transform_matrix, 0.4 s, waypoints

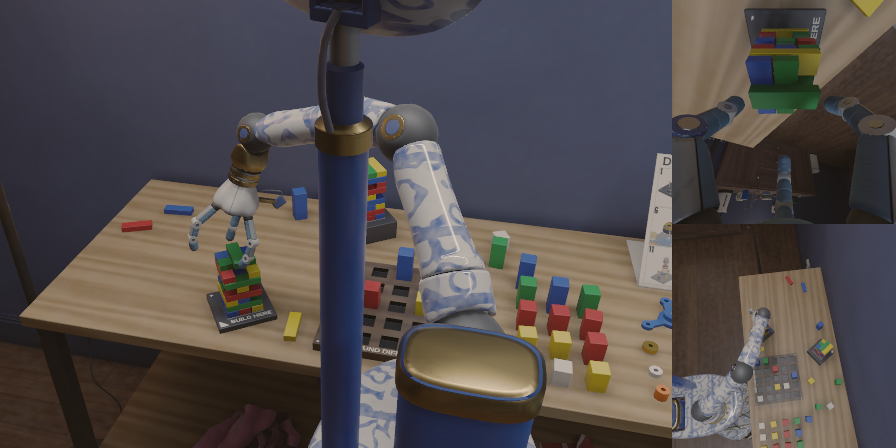R 363 494 161, -20 28 -94, -98 -12 17, 100, tips 0 -58 147, 50 29 147, -50 29 147. Base. Camera -637 21 915, 82 20 -54, 23 -97 0
matrix: 0.068 -0.977 -0.201 0.363 -0.953 -0.123 0.275 0.494 -0.294 0.172 -0.940 0.161; gripper: 0.100; thumb: 0.000 -0.058 0.147; index: 0.050 0.029 0.147; middle: -0.050 0.029 0.147
base: 0.000 0.000 0.000

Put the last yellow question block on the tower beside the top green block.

matrix: -0.071 -0.992 -0.108 0.350 -0.974 0.045 0.222 0.440 -0.215 0.121 -0.969 0.185; thumb: 0.000 -0.057 0.147; index: 0.051 0.029 0.147
